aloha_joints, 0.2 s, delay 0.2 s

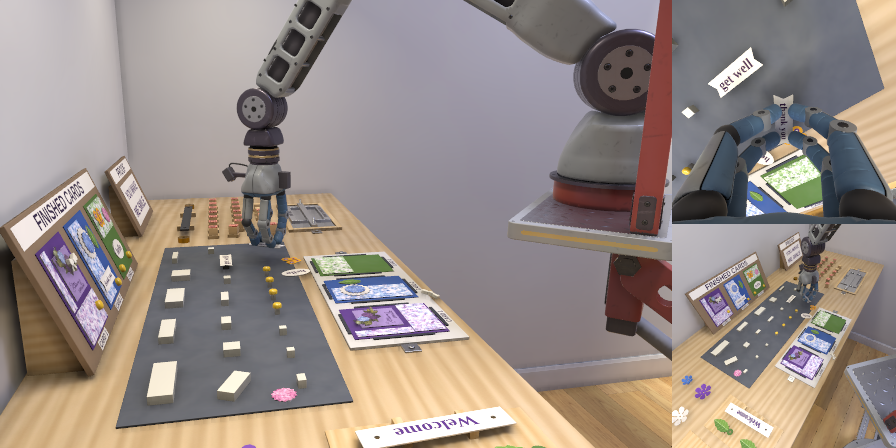R joints -14 52 94 0 34 94, 826 149 45, 0 0 -100, 17 -98 0, 6, tips 18 -9 147, 18 13 146, -18 12 147, -18 -12 147. Torso joints 484. Base. Camera 142 1018 351, 50 -83 -24, -86 -52 0
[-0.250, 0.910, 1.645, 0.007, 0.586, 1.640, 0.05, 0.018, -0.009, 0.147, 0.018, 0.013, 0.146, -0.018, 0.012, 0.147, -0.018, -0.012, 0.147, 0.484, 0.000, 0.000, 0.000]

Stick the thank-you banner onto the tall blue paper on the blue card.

[-0.318, 0.787, 1.973, 0.000, 0.388, 0.997, 0.00, 0.018, -0.003, 0.144, 0.018, 0.004, 0.143, -0.018, 0.002, 0.143, -0.018, -0.003, 0.143, 0.484, 0.000, 0.000, 0.000]
